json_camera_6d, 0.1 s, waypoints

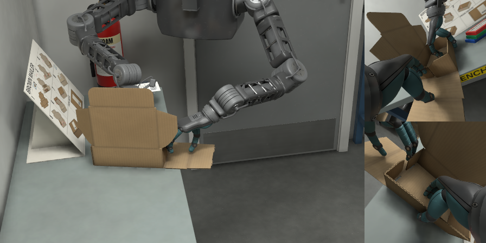R -154 60 1986, 6 72 69, -1 69 -72, 54, tips 14 13 124, 21 82 125, 4 82 125, -13 82 122. L -6 83 1905, -27 87 40, 92 11 38, 62, tips 15 -8 124, 21 -85 125, 4 -85 125, -13 -86 122. Base. Camera 1897, -5 -86 -51
{"right": {"position": [-0.154, 0.060, 1.986], "rotation": [0.998, -0.035, -0.053, -0.014, 0.692, -0.722], "gripper": 0.054, "thumb": [0.014, 0.013, 0.124], "index": [0.021, 0.082, 0.125], "middle": [0.004, 0.082, 0.125], "ring": [-0.013, 0.082, 0.122]}, "left": {"position": [-0.006, 0.083, 1.905], "rotation": [-0.290, -0.474, 0.831, 0.917, 0.109, 0.383], "gripper": 0.062, "thumb": [0.015, -0.008, 0.124], "index": [0.021, -0.085, 0.125], "middle": [0.004, -0.085, 0.125], "ring": [-0.013, -0.086, 0.122]}, "base": [0.000, 0.000, 0.000]}

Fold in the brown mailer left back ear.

{"right": {"position": [-0.155, 0.068, 1.998], "rotation": [0.998, -0.025, -0.050, -0.017, 0.716, -0.698], "gripper": 0.064, "thumb": [0.014, 0.012, 0.124], "index": [0.022, 0.101, 0.124], "middle": [0.004, 0.084, 0.126], "ring": [-0.012, 0.082, 0.122]}, "left": {"position": [-0.064, 0.084, 1.909], "rotation": [-0.260, -0.482, 0.837, 0.925, 0.123, 0.359], "gripper": 0.062, "thumb": [0.015, -0.008, 0.124], "index": [0.021, -0.086, 0.125], "middle": [0.004, -0.085, 0.125], "ring": [-0.013, -0.086, 0.122]}, "base": [0.000, 0.000, 0.000]}
